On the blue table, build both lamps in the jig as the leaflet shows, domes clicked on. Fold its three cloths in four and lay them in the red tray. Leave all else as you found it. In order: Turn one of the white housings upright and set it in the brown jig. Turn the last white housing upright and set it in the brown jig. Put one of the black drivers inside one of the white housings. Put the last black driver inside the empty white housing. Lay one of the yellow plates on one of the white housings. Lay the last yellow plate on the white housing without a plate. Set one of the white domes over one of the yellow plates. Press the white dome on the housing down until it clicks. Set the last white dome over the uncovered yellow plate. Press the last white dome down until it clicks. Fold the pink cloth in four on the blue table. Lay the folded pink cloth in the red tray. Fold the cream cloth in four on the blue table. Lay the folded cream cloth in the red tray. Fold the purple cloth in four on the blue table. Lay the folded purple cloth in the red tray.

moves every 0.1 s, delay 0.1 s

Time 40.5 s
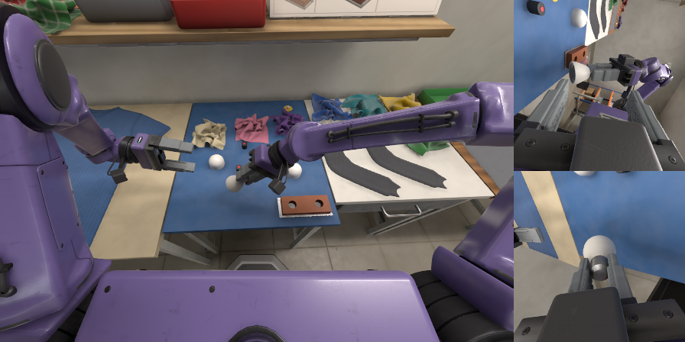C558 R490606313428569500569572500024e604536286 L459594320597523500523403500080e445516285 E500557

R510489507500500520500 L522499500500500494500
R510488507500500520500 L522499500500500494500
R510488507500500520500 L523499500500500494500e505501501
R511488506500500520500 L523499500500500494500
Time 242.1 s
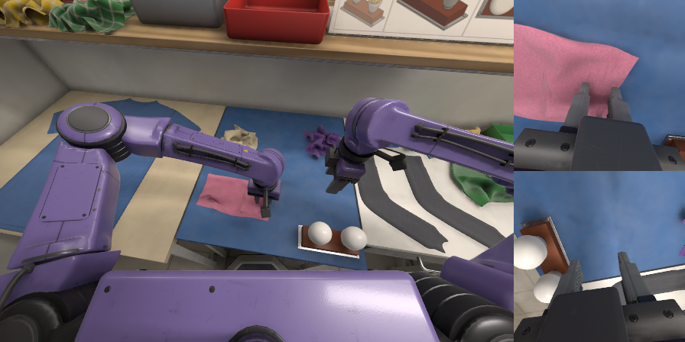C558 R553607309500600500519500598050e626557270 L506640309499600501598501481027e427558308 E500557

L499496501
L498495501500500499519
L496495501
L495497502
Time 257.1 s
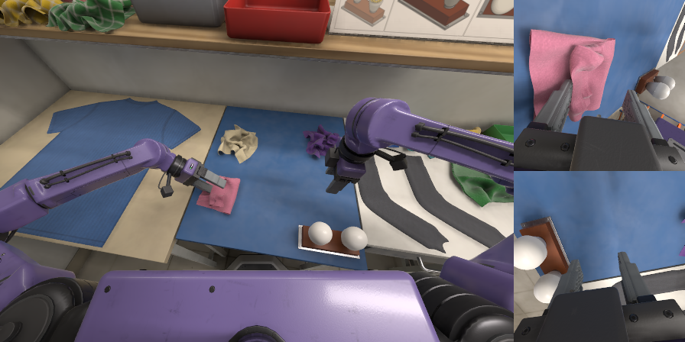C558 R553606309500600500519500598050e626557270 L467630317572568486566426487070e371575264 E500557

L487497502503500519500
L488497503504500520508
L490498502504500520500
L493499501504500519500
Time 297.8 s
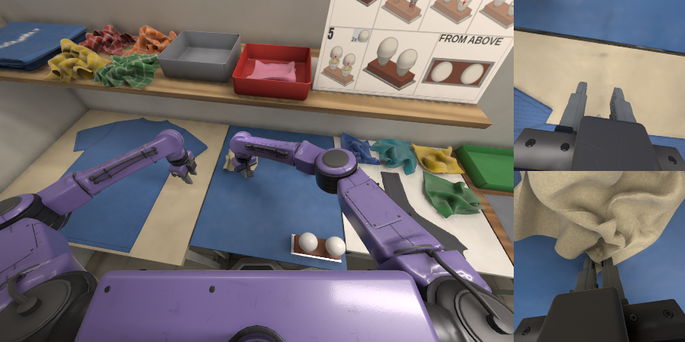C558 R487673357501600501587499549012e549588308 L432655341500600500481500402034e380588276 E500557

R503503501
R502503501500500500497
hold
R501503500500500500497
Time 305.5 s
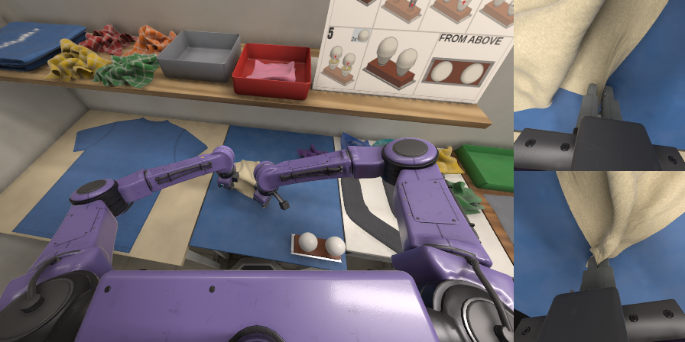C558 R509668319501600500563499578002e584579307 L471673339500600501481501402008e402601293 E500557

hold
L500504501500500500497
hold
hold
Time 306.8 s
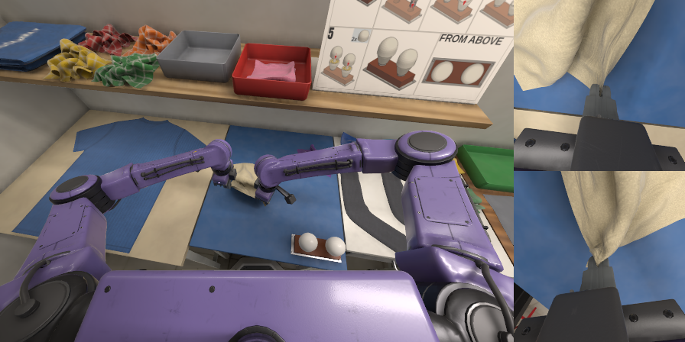C558 R510654316500600500544500590002e588570306 L469655331500600500481500402002e395592291 E500557

R498464484500488500500e505482497 L496461473
R497466479500490499500e502482498 L495464470
R496468474500493499500e502481498 L494466468
R495468472500494499500e500479498 L493467466
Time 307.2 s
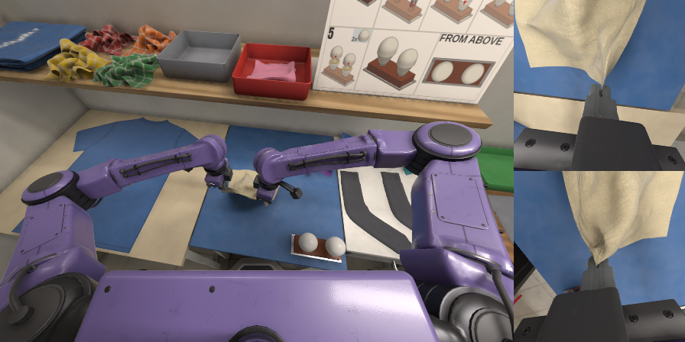C558 R509641311500600500531500595002e590563305 L468642322500600500481500402002e389585289 E500557

R495468470500495500500e498478497 L493468465
R494469470499495500500e497479498 L493468464
R495469470499495500500e496478497 L493468465
R495472472499495500500e495479497 L494470468
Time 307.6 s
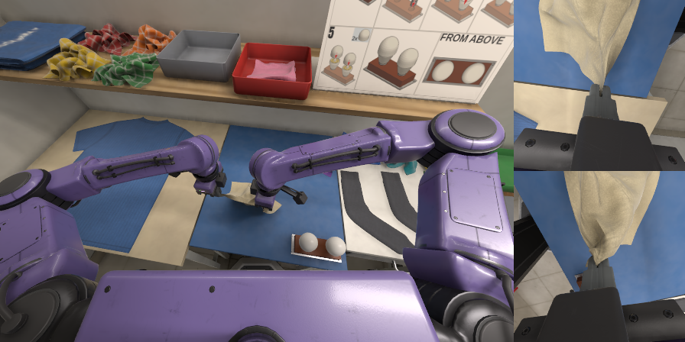C558 R507630300500600500524499597002e589556304 L466630310500600500481500402002e384579285 E500557

R496475475500496500500e495482497 L495474472
R497480481500497500500e496487498 L496480478
R498485487500498500500 L497485484
R499492493
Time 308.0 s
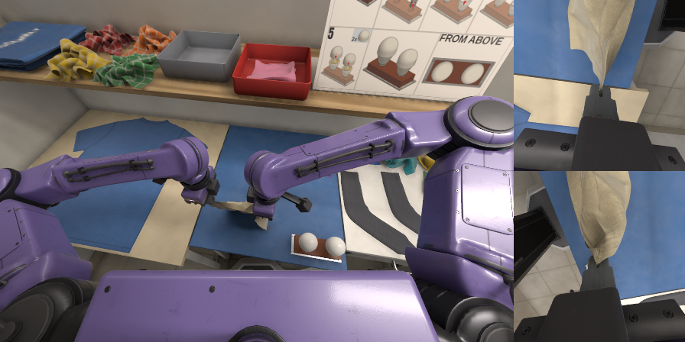C558 R506622293500600501520499598002e588551303 L464622301500600500481500402002e382575283 E500557

R499497497
L500499499
L500500500
hold
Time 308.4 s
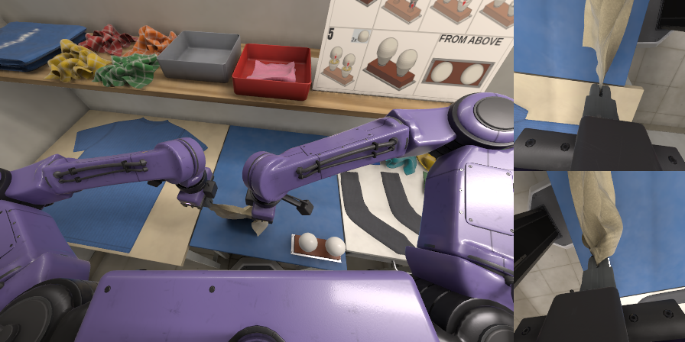C558 R506620291500600500519500598002e587550303 L463621299500600500481500402002e382573282 E500557

L500500500
hold
hold
hold
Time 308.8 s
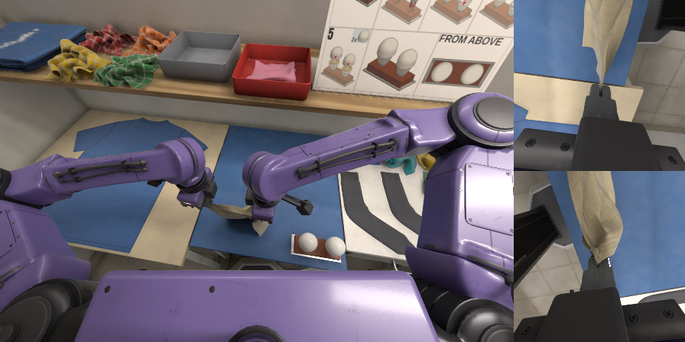C558 R506620291500600500519500598002e587550303 L463621299500600500481500402002e382573282 E500557

hold
hold
hold
hold
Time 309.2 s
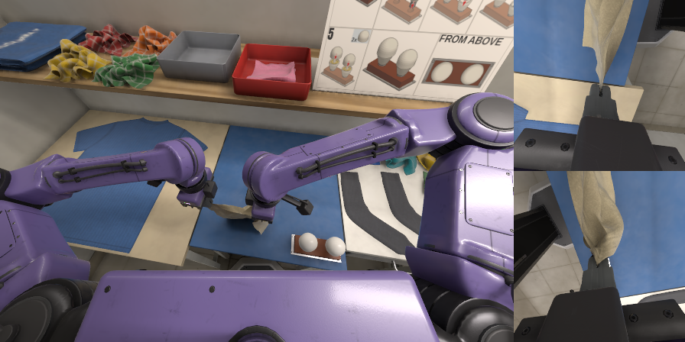C558 R506621291500600500519500598002e587550303 L463621299500600500481500402002e382573282 E500557

hold
hold
hold
hold
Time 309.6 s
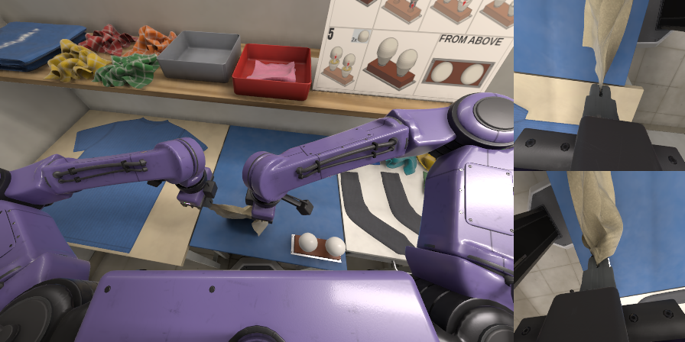C558 R506621291500600500519500598002e587550303 L463621299500600500481500402002e382573282 E500557

hold
hold
hold
hold
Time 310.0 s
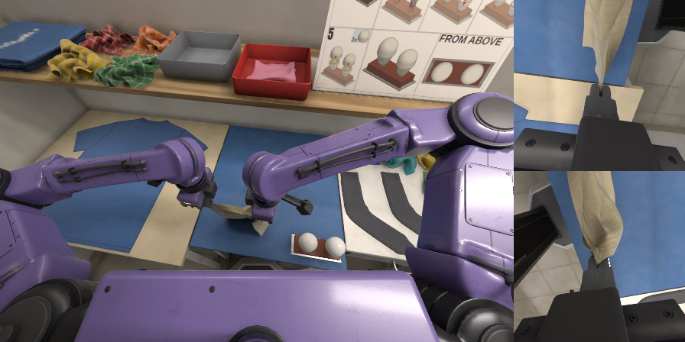C558 R506621291500600500519500598002e587550303 L463621299500600500481500402002e382573282 E500557

hold
hold
hold
hold
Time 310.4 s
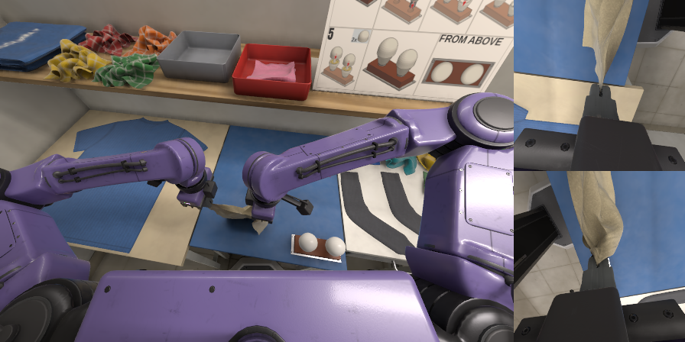C558 R506621291500600500519500598002e587550303 L463621299500600500481500402002e382573282 E500557

hold
hold
hold
hold
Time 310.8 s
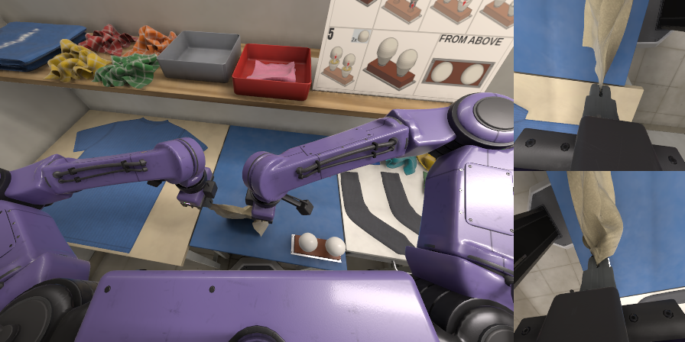C558 R506621291500600500519500598002e587550303 L463621299500600500481500402002e382573282 E500557

hold
hold
hold
R502500500 L499500500
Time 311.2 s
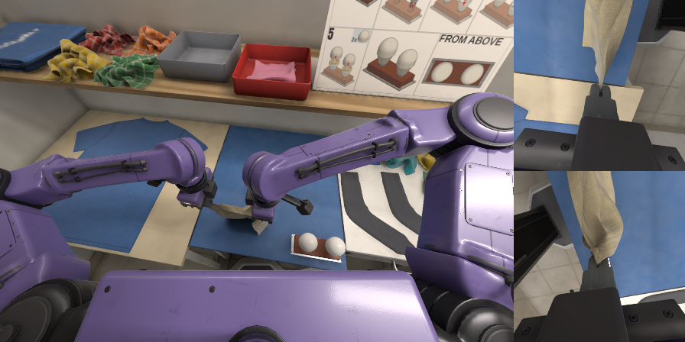C558 R506621291500600500519500598002e587550303 L463621299500600500481500402002e382573282 E500557

R503500499 L498500500
hold
hold
L499500500
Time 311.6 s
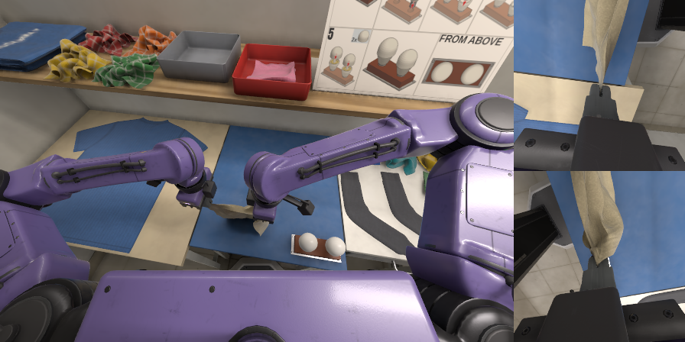C558 R506621290500600500519500598002e588550303 L463621299500600500481500402002e381573282 E500557

hold
hold
hold
hold
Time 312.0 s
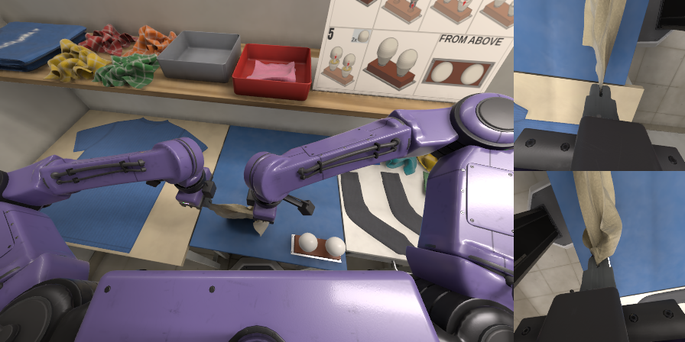C558 R506621290500600500519500598002e588550303 L463621299500600500481500402002e381573281 E500557

hold
hold
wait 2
R502496500 L499496501
R503494500 L497494501
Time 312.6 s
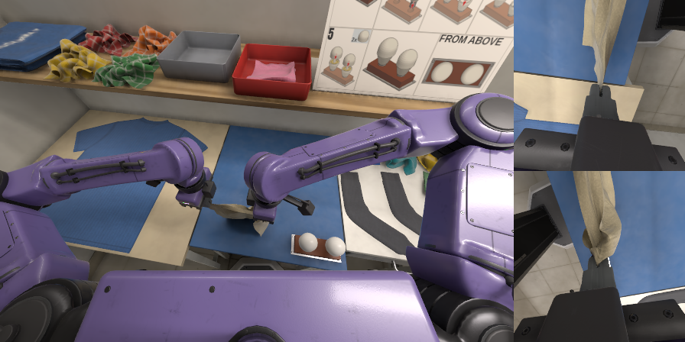C558 R506621290500600500519500598002e588550303 L463621299500600500481500402002e381573281 E500557

R504491499 L496491501
R504492498 L496492500
L498494500
R501497500
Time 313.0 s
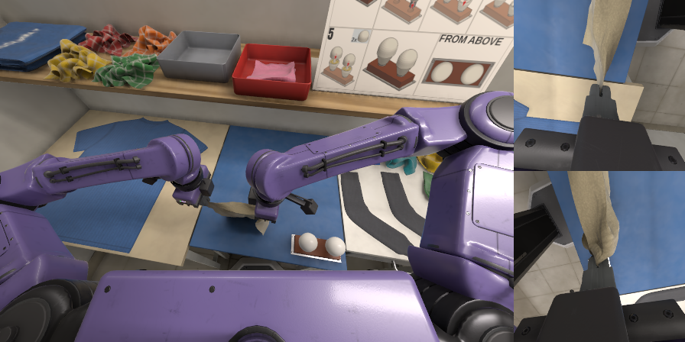C558 R508618290500600500519500598002e590548301 L461618299500600500481500402002e380571280 E500557

hold
hold
hold
hold
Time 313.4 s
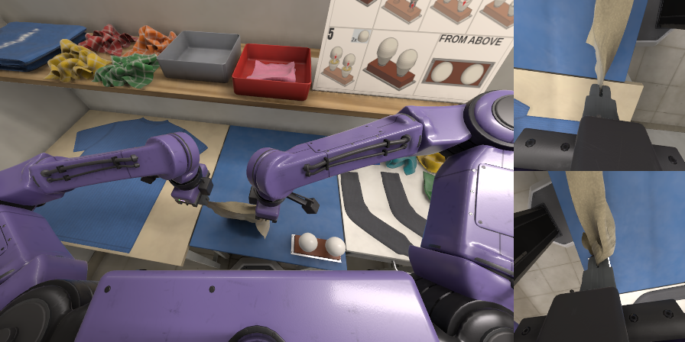C558 R508617290500600500519500598002e590548301 L461617299500600500481500402002e380571280 E500557

hold
hold
hold
hold
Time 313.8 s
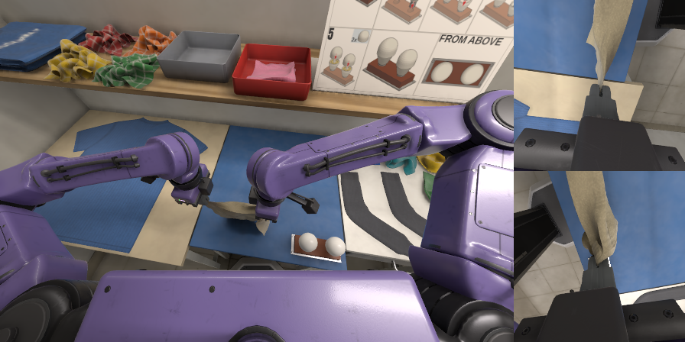C558 R508617290500600500519500598002e589548301 L461617299500600500481500402002e380571280 E500557

hold
hold
hold
hold
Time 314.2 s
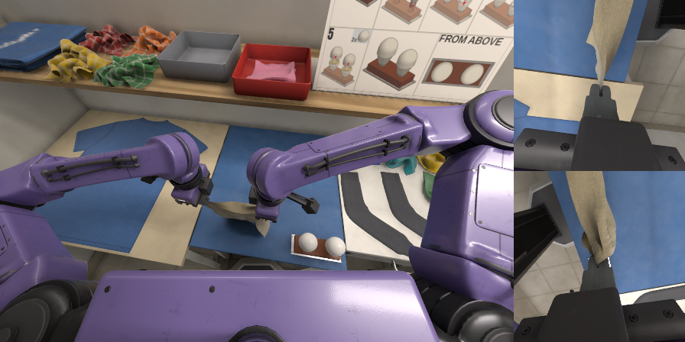C558 R508617290500600500519500598002e590548301 L461617299500600500481500402002e380571280 E500557

hold
hold
hold
hold
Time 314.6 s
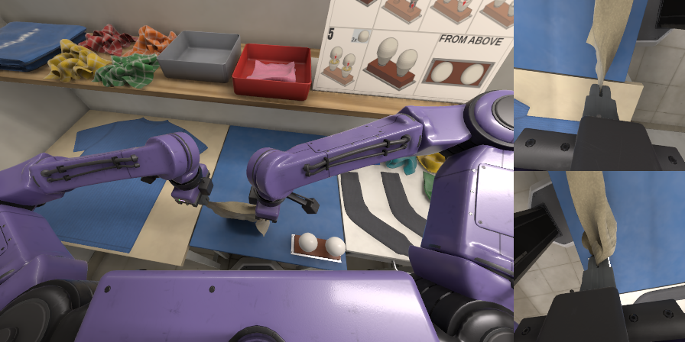C558 R508617290500600500519500598002e590548301 L461617299500600500481500402002e380571280 E500557

hold
hold
hold
hold
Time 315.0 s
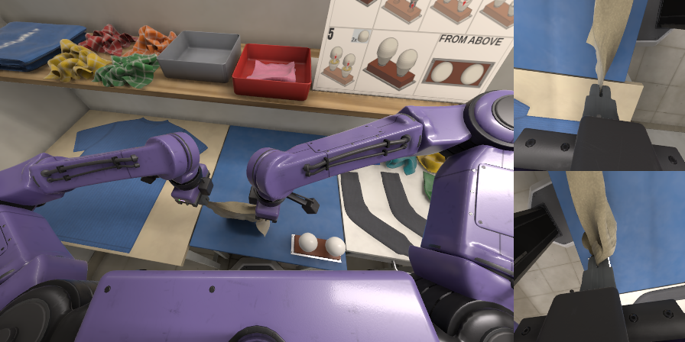C558 R508617290500600500519500598002e589548301 L461617299500600500481500402002e380571280 E500557

hold
hold
hold
hold
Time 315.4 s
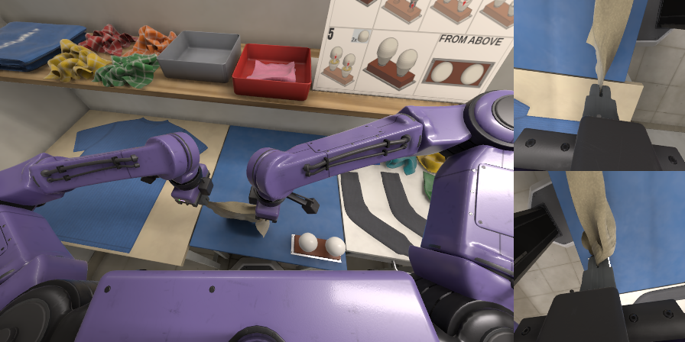C558 R508617290500600500519500598002e589548301 L461617299500600500481500402002e380571280 E500557

hold
hold
hold
R502498499 L498498500
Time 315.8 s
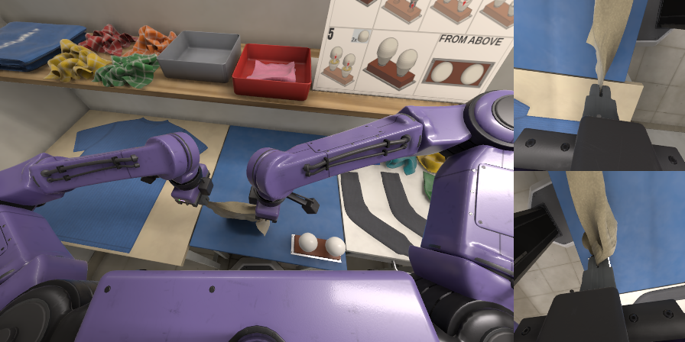C558 R508617290500600500519500598002e589548301 L461617299500600500481500402002e380571280 E500557

R504496499 L496496501
R506494499 L494494501
R506495499 L494494501
R504496499
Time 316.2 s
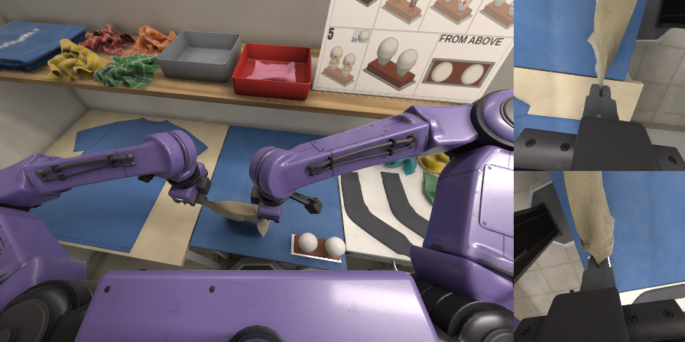C558 R509616290500600500519500598002e591547301 L460616299500600500481500402002e379571279 E500557

hold
hold
hold
hold
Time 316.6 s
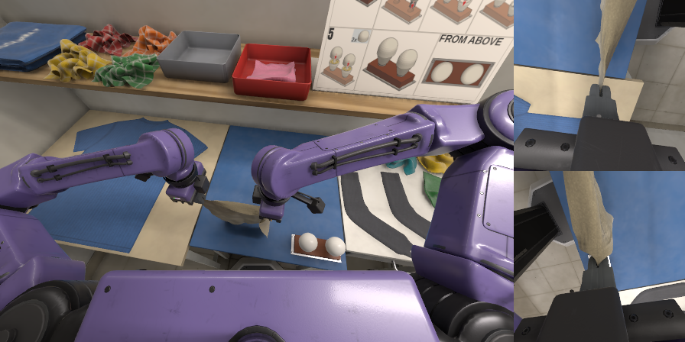C558 R510615290500600500519500598002e592546300 L459616300500600500481500402002e379570278 E500557

R500500500
hold
hold
hold
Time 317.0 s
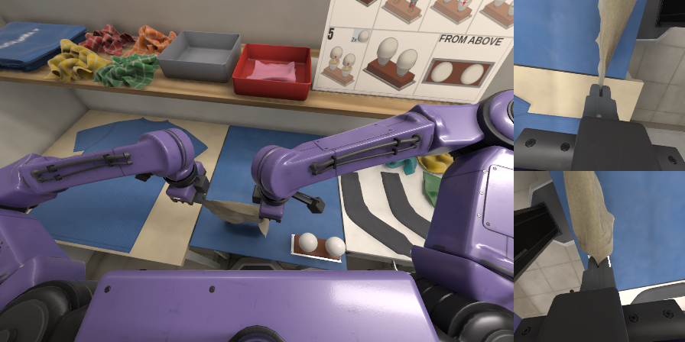C558 R510615290500600500519500598002e592546300 L459615300500600500481500402002e379570278 E500557

hold
hold
hold
hold
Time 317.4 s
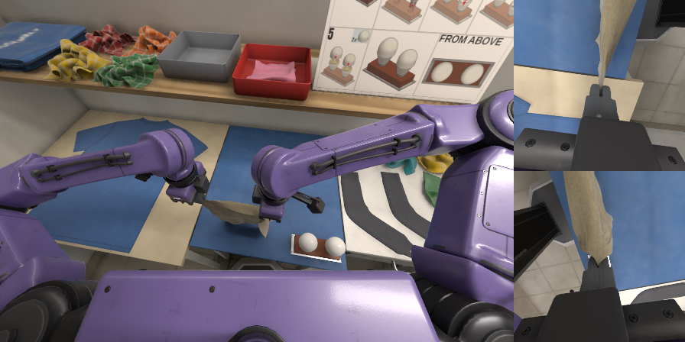C558 R510615290500600500519500598002e592546300 L459616300500600500481500402002e379570278 E500557

hold
hold
hold
hold
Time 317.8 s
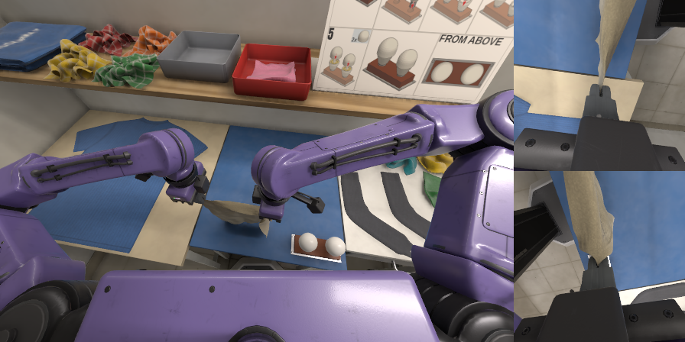C558 R510615290500600500519500598002e592546300 L459616300500600500481500402002e379570278 E500557

hold
hold
hold
hold
hold
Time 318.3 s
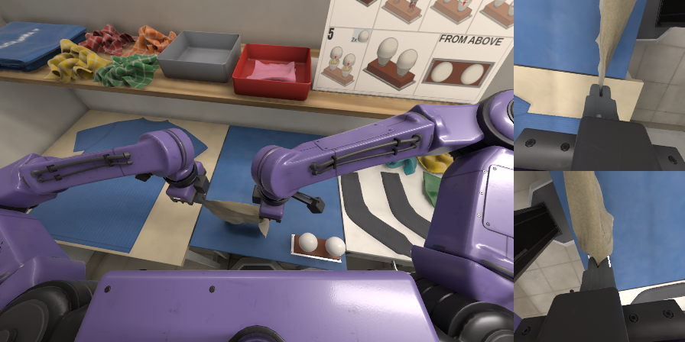C558 R510615290500600500519500598002e592546300 L459616300500600500481500402002e379570278 E500557

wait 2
R500503503 L500503503
R501507507 L501507506
R502513512e502513503 L502513512
R502518517e503517504 L502518516
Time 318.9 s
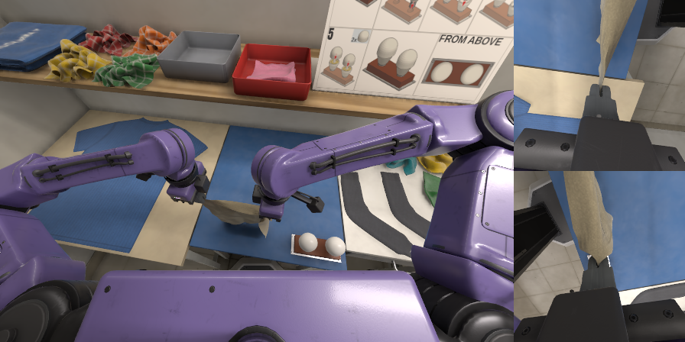C558 R510617291500600500519500598002e592548301 L459617301500600500481500402002e379571279 E500557

R503522521e503521505 L502522521
R503525524 L502525524e506517507
R503526526 L502526526e508518508
R502527526 L502526526
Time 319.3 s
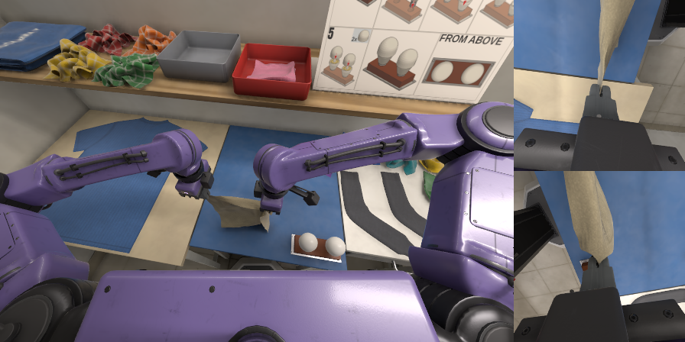C558 R511623297500600500519500598002e593554302 L460623307500600499481499402002e381575281 E500557

R502526527 L502526527
R502526526 L503526526
R503526526 L502526527
R503525527 L503526526
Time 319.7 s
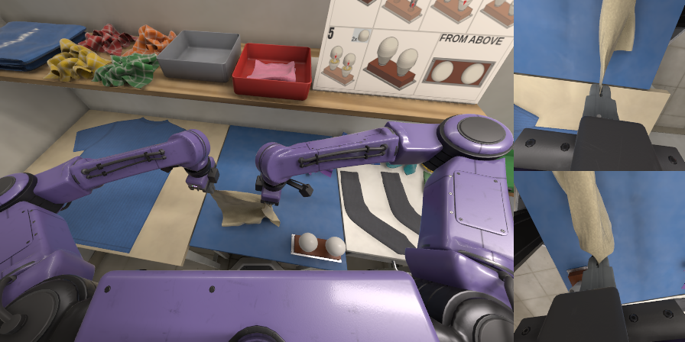C558 R511633307500600500519500598002e593560303 L461633316500600499481499402002e384580284 E500557

R503525527e499519503 L502526527e510517507
R503525527e499520502 L503526527
R503525527e496521503 L503525527
R503525528 L503524527
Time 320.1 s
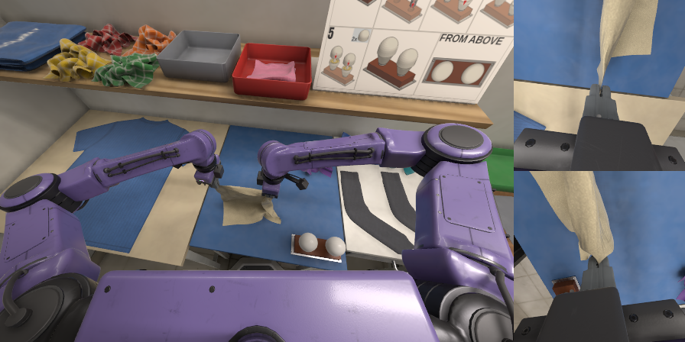C558 R512641316500600500519500598002e593566304 L462642326500600499481499402002e388586287 E500557

R503523526 L503522525
R502521522 L502521522
R502516517 L502516518
R501511512 L501511513e506509503
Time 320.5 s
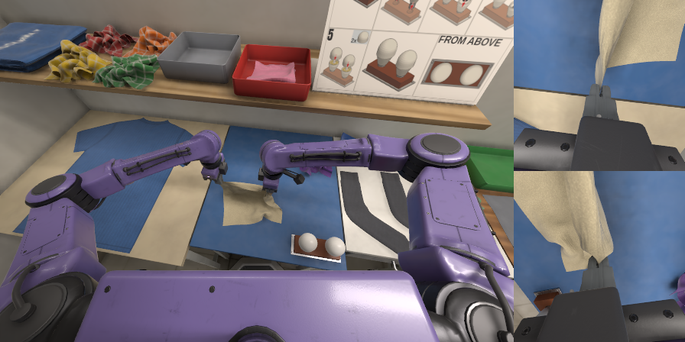C558 R513652326500600500519500598002e591574305 L463652336500600499481499402002e393591290 E500557

R501506507 L501506507
hold
hold
hold
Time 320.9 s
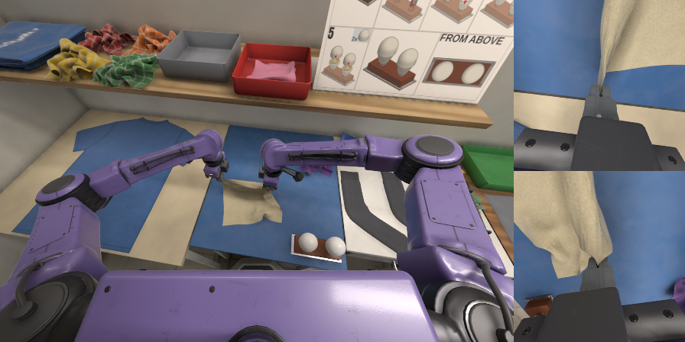C558 R514653329500600500519500598002e591574305 L463653338500600500481500402002e394592291 E500557

hold
R501504503 L501504504
R502509508 L502509510
R504516515 L503516517
R505520520 L504520522
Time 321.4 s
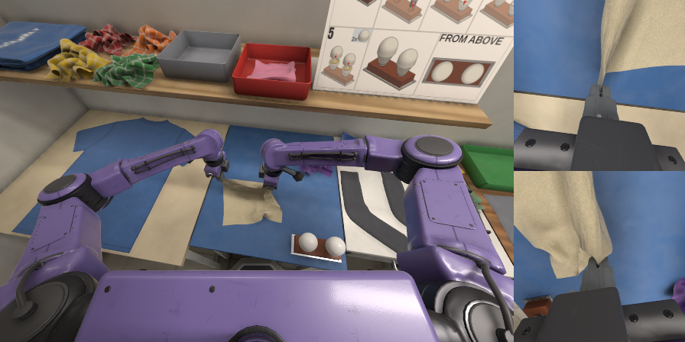C558 R514654330500600500519500598002e590575305 L463654340500600500481500402002e395592292 E500557

R506523522e496516500 L504523525
R506524523e495517500 L505524526
R506524522e494517500 L505524525
R506524521e492514501 L506523524
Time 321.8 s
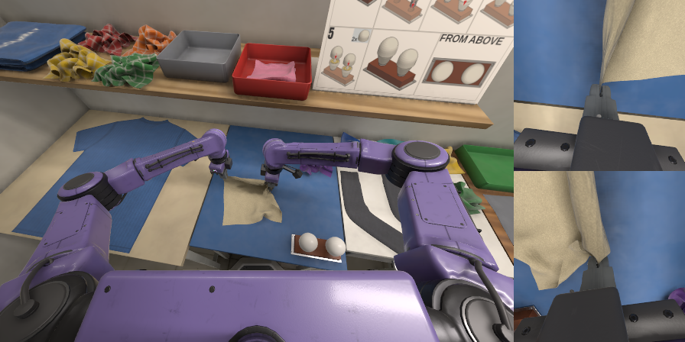C558 R516663338500600500519500598002e588581305 L465663349500600499481499402002e403597295 E500557

R505520518e494512500 L505520520
R504516513e493510501 L504516515
R502509507e497506500 L502509509
hold
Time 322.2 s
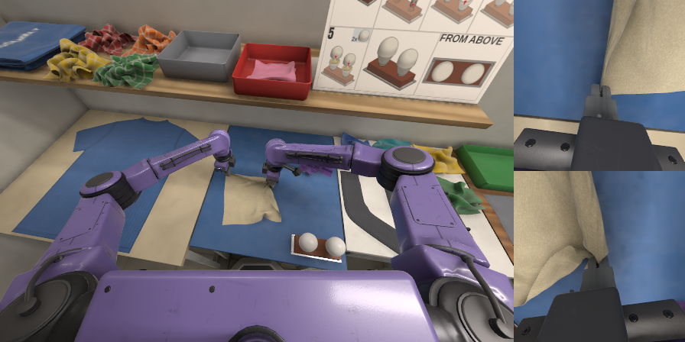C558 R517670344500600500519500598002e586585305 L466670355500600499481499402002e409599297 E500557

hold
hold
hold
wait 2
R500500500500500500518
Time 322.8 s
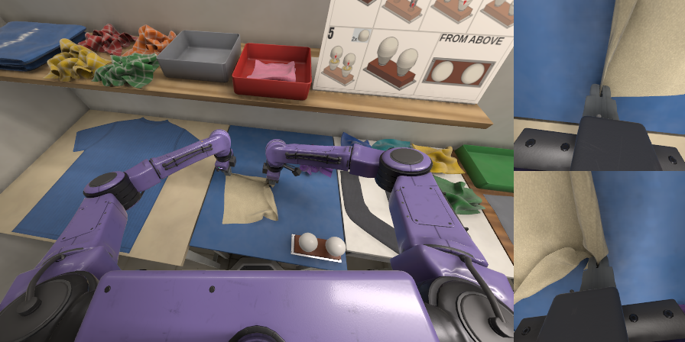C558 R518670344500600500519500598002e586585306 L466671356500600500481500402002e409599297 E500557

hold
hold
hold
R500500500500500500520
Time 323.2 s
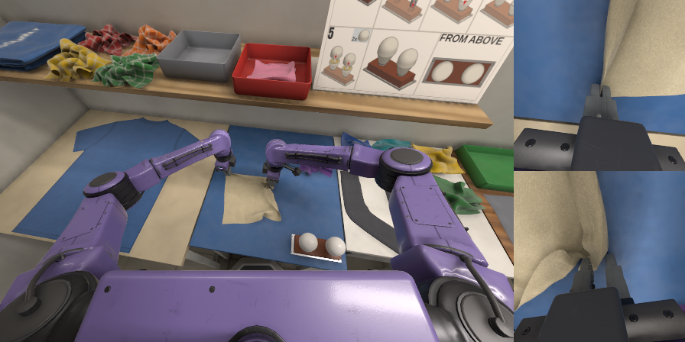C558 R518670344500600500519500598020e586585306 L466671356500600500481500402002e409599297 E500557

R500499501
R500498501500500500510
R502493502
R505487502
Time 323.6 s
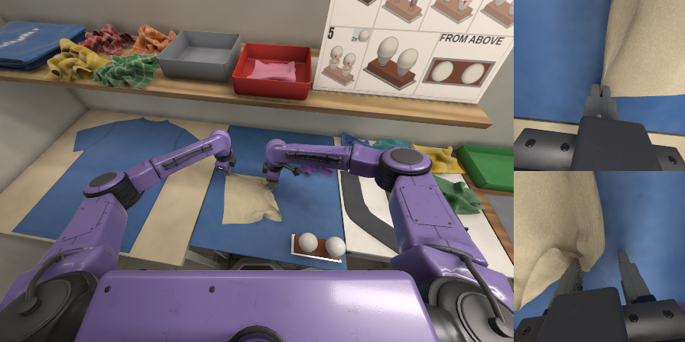C558 R518670345500600500519500598050e586584306 L466671356500600500481500402002e409599297 E500557

R507480502
R508477501
R505482501
hold
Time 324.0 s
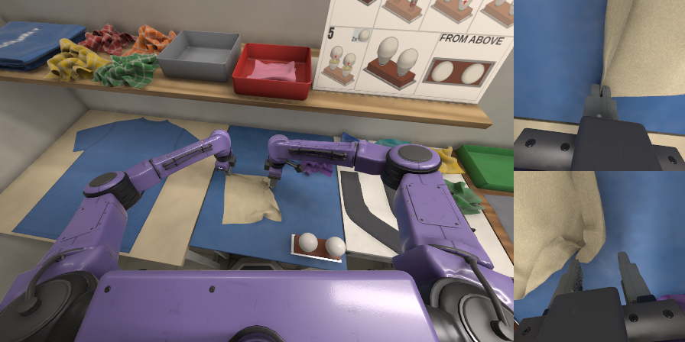C558 R520664345500600500519500598050e588581305 L466671356500600500481500402002e409599297 E500557

hold
R500500500
Re501504499
hold
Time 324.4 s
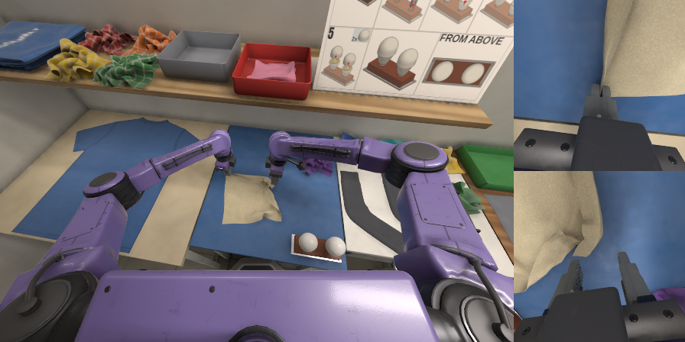C558 R520662345500600500519500598050e589580305 L466671356500600500481500402002e409599297 E500557

hold
hold
R503501493500500500520
R505502486
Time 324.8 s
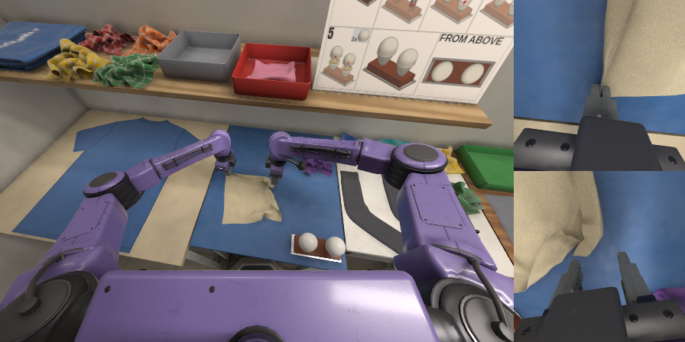C558 R520662345500600500519500598050e589581305 L466671356500600500481500402002e409599297 E500557

R507504482
R506505483
R504504489
hold
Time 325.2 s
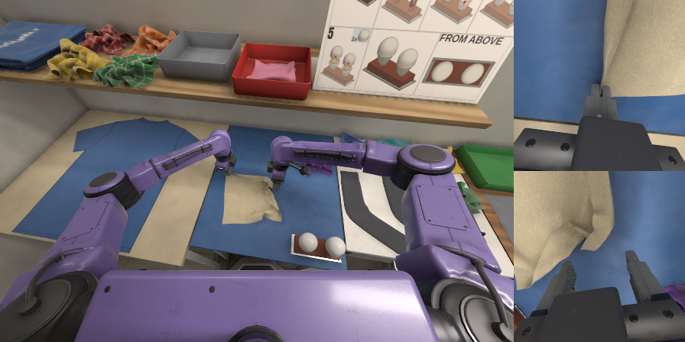C558 R522664340500600501519499598070e593580303 L466671356500600500481500402002e409599298 E500557

hold
hold
R500500500500502499500
R499500501500504499500
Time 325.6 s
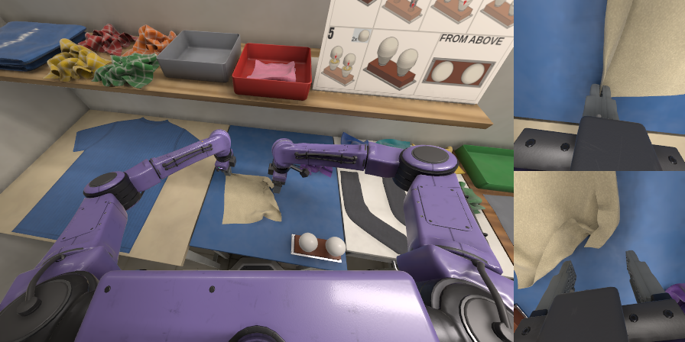C558 R523664339500600500520500598070e593580303 L466671356500600500481500402002e409599297 E500557

R498500501501507499500
R498500502502510499500e497502501
R498500502503513499500
R498500502503515499500
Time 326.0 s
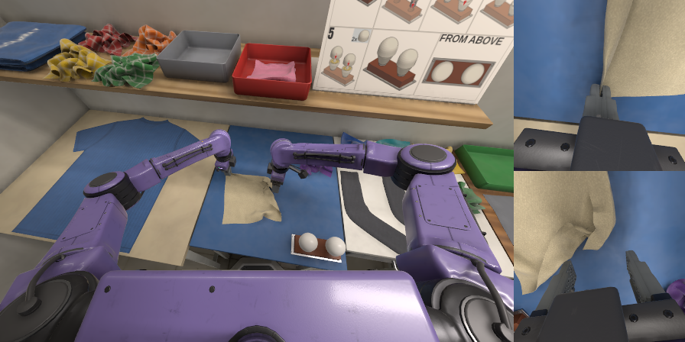C558 R522664340502600502530497595070e592580304 L466671356500600500481500402002e409600297 E500557

R497500503503516498500
R497500503503516498500
R497500503503516498500 L500500500
R497501502503516498500
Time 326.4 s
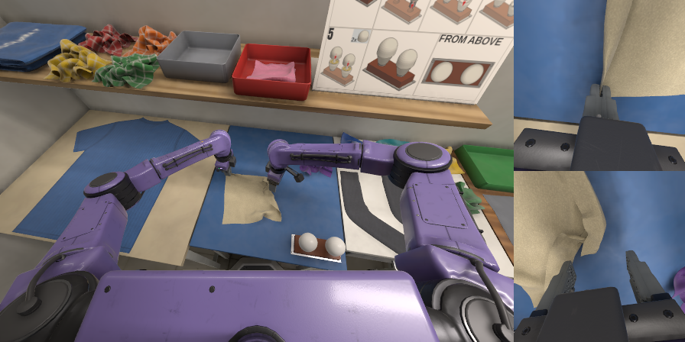C558 R521664341505600505548493587070e590579305 L466671356500600500481500402002e409600297 E500557

R497500503503516498500e493499503
R497500503503516498500
R497500502503516499500
R497501502503516499500
